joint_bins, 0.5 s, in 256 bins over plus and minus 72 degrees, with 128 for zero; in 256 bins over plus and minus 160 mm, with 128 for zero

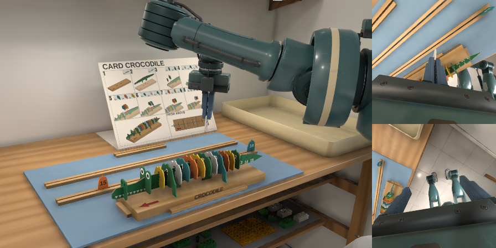R joints 118 7 -90 81 -63 97 -104, 415 39 329, 0 0 -100, 0 -100 0, 110. L joints 22 106 -28 111 101 -79 14, 333 482 168, 1 1 -100, 0 -100 -1, 2. Torso joints 372. Base. Camera -684 311 469, 93 21 -31, 24 -97 4

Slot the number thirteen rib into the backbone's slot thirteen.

128 128 128 128 128 128 128 255 122 132 133 161 123 136 229 1 128 128 128 128
